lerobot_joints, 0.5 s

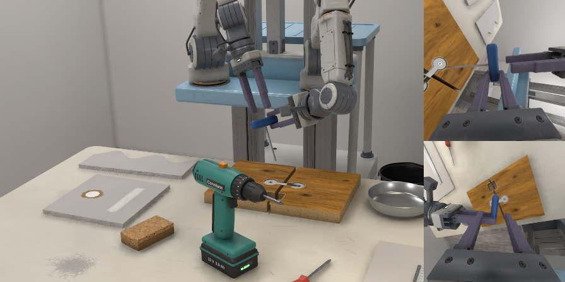R joints -37 8 123 22 26 -131, 590 100 227, 21 37 -91, -45 -78 -42, 50. L joints 19 42 105 37 91 111, 580 134 190, -45 -78 -42, -21 -36 91, 21. Torso joints 746. Camera 1993 623 679, -85 -40 -34, -41 91 -5
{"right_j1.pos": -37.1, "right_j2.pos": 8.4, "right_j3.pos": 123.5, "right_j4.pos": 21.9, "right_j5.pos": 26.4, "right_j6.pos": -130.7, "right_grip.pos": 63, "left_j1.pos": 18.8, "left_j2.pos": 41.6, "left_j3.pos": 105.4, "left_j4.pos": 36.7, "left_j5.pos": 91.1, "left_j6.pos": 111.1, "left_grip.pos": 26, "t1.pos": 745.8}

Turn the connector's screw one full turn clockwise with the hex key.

{"right_j1.pos": -38.6, "right_j2.pos": 15.8, "right_j3.pos": 122.9, "right_j4.pos": 25.4, "right_j5.pos": 19.6, "right_j6.pos": -133.8, "right_grip.pos": 63, "left_j1.pos": 18.7, "left_j2.pos": 41.6, "left_j3.pos": 105.4, "left_j4.pos": 36.7, "left_j5.pos": 91.1, "left_j6.pos": 111.1, "left_grip.pos": 0, "t1.pos": 745.8}
